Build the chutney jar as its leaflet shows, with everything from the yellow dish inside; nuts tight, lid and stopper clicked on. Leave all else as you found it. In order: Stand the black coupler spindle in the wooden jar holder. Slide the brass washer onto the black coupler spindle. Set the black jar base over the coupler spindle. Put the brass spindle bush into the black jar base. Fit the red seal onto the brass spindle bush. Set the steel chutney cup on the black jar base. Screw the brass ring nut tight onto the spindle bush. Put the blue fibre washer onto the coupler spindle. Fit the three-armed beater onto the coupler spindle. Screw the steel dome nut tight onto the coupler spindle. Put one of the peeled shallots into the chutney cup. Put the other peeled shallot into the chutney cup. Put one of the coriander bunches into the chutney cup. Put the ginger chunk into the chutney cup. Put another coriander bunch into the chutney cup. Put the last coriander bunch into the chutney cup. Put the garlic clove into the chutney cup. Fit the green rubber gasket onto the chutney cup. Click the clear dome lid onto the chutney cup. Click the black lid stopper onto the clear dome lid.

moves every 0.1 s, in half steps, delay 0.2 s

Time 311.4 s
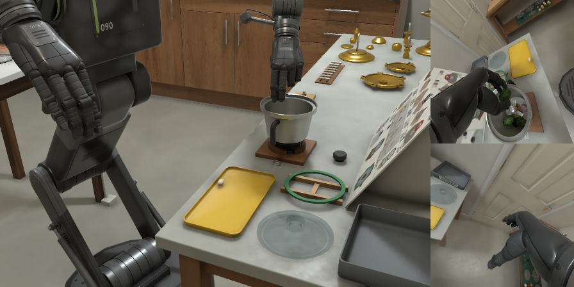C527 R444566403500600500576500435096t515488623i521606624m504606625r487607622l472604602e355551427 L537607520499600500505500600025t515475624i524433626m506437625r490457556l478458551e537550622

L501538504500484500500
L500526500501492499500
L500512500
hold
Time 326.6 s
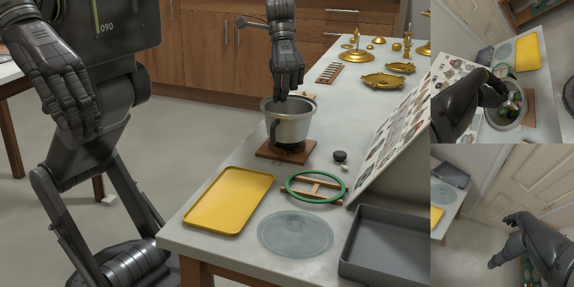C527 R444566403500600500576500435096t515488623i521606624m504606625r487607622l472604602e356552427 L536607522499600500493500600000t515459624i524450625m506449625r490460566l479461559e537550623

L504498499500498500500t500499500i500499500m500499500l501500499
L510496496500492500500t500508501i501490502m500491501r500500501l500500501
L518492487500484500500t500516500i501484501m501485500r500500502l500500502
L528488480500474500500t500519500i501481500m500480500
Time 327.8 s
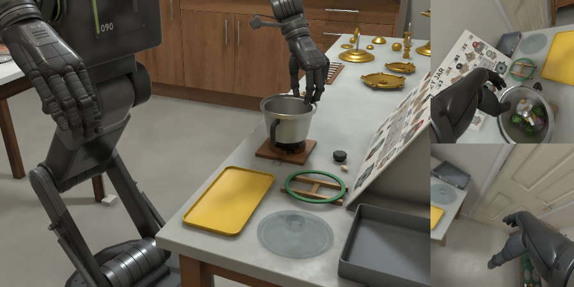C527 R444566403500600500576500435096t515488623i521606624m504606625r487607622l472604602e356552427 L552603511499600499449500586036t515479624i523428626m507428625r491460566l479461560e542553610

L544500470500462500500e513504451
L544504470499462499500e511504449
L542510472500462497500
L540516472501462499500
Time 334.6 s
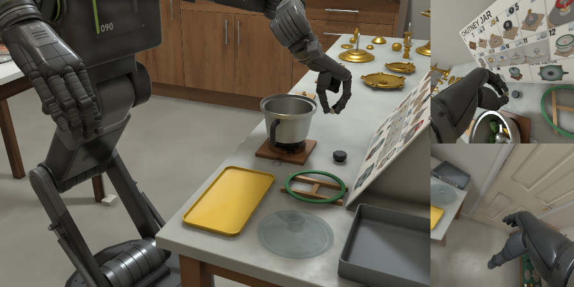C527 R444566403499600500576500435096t515488623i521606624m504606625r487607622l472604602e356552427 L561604506500600499401500487007t515464624i524442625m506443625r490458556l478458551e545560582

L419512578501522501500e493502575
L426538574501522501500e489510574
L441556557501520501500
L462562538500516503500
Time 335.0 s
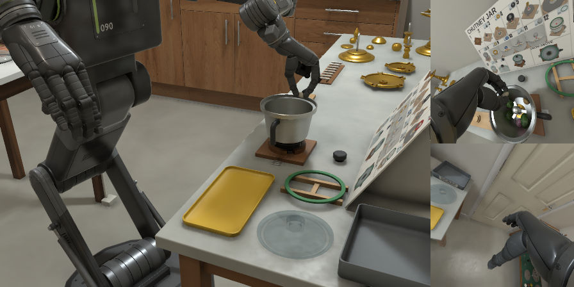C527 R444566403500600500576500435096t515488623i521606624m504606625r487607622l472604602e356552427 L546605521501600500400501503007t515464624i524442625m506443625r490458556l478458551e544560597

L480554520500510503500
L493540507
L499522501500502500500
hold
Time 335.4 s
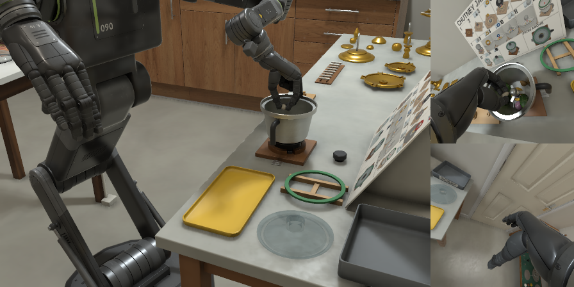C527 R444566403500600500576500435096t515488623i521606624m504606625r487607622l472604602e356552427 L540616526500600500401500511007t515464624i524442625m506443625r490458556l478458551e542563603

hold
hold
Lt500495499i499503499m500503499
Lt500499500i500501500m500501500
Lt500501500i500499500m500499500
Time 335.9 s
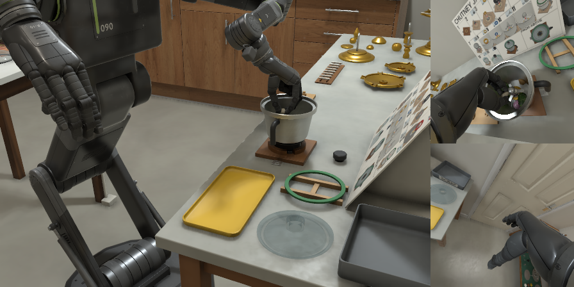C527 R444566403500600500576500435096t515488623i521606624m504606625r487607622l472604602e356552427 L540617526500600500401500511007t515465625i524442625m506442625r490458556l478458551e542564603

Lt500501500i500498500m500498500
Lt500502500i500497500m500497500
Lt500502500i500497500m500497500
Lt500503500m500497500r500501501l500501501
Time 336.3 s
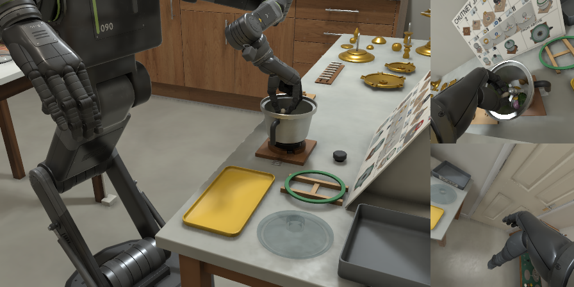C527 R444566403500600500576500435096t515488623i521606624m504606625r487607622l472604602e356552427 L540617526500600500401500511011t514467625i524440625m506440626r490458556l478458551e542564603

Li500498500r501503503l500500503
Lr500501506l501502505
Lt501500500r500501505l501501503
Ll501502505
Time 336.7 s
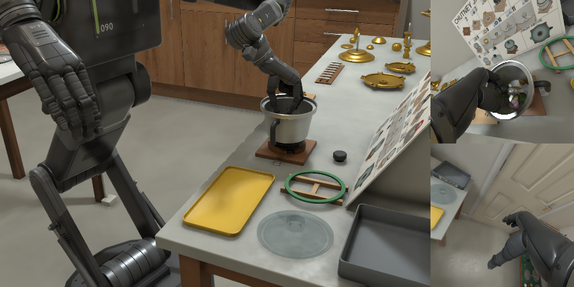C527 R444566403500600500576500435096t515488623i521606624m504606625r487607622l472604602e356552427 L540617526500600500401500511017t514470625i524438625m506438626r490460559l478459554e542564603

Lr500500502
Lr500500502
Lr500500502l500500502
Lr500500502
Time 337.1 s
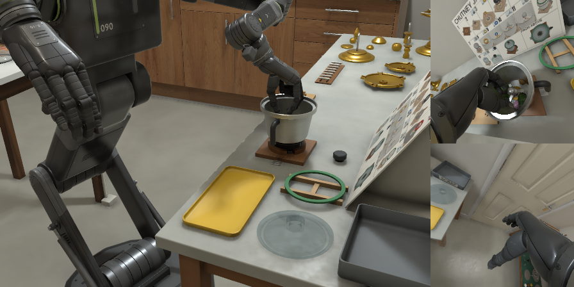C527 R444566403500600500576500435096t515488623i521606624m504606625r487607622l472604602e356552427 L540617526500600500401500511017t515469625i524437625m506438626r490460564l479461559e542564603

Lr500500502
hold
L500500500r500500501
hold
hold
L501500501
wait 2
L500486500500502500500t500502500i500498500m500498500
L500472500500506500500t500507500i500492500m500492500
L501460499500516500500t500513500i500487500m500487500
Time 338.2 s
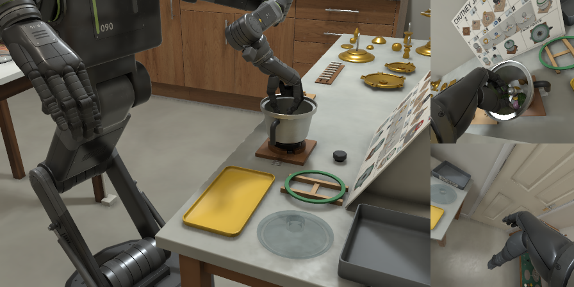C527 R444566403500600500576500435096t515488623i521606624m504606625r487607622l472604602e356552427 L540617526500600500401500511017t515469625i524437625m506437626r490460566l478461560e542564603

L504458496500528500500t500513500i500487500m500486500
L507458487500536500500i500491500
L511460480500538500500
L516466473500540500500e503468517
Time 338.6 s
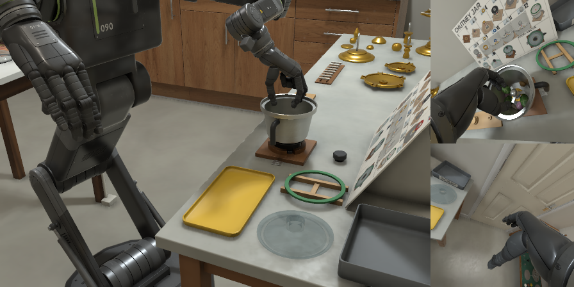C527 R444566403500600500576500435096t515488623i521606624m504606625r487607622l472604602e356552427 L541610525500600500403500525043t515482625i524424625m506424626r490460566l478461560e542559606

L517472469499540501500e501474510
L518478465499540501500
L518482462499538499500
L520488460499538499500
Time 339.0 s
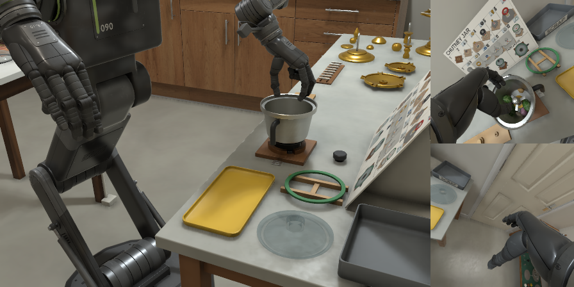C527 R444566403500600500576500435096t515488623i521606624m504606625r487607622l472604602e356552427 L543603519500600500414500551048t515484625i524422625m506421626r490460566l478461560e543554608

L520492460500540500500
L521498459499540501500
L521500459497540500500
L520506460497540500500
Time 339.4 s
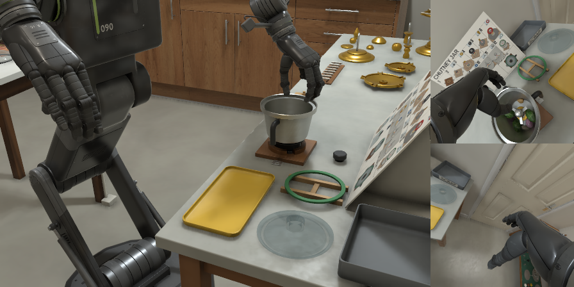C527 R444566403500600500576500435096t515488623i521606624m504606625r487607622l472604602e356552427 L547601510500600501431500572048t515484625i524422625m506421626r490460566l478461560e543554606

L518510462500538500500
L518514462500538500500
L518516462500540500500
L518520465500540500500e506500472
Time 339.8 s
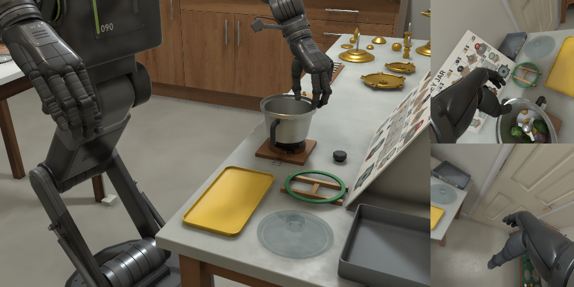C527 R444566403500600500576500435096t515488623i521606624m504606625r487607622l472604602e356552427 L551603502500600500453500588048t515484625i524422625m506421626r490460566l478461560e544554602

L516522467499540499500
L516526470499540499500
L514532472500540500500
L514534475500538500500
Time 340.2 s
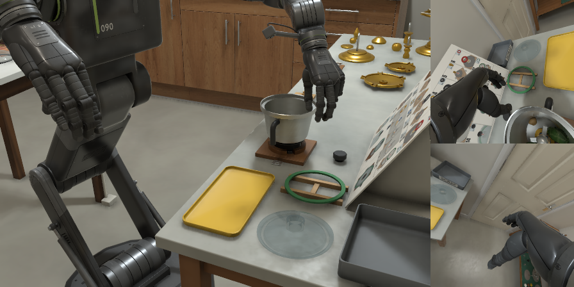C527 R444566403500600500576500435096t515488623i521606624m504606625r487607622l472604602e356552427 L555607494500600500480500598048t515484625i524422625m506421626r490460566l478461560e545555595

L511534477499538499500
L510538482499540499500
L507540484499540499500
L504542490499538501500
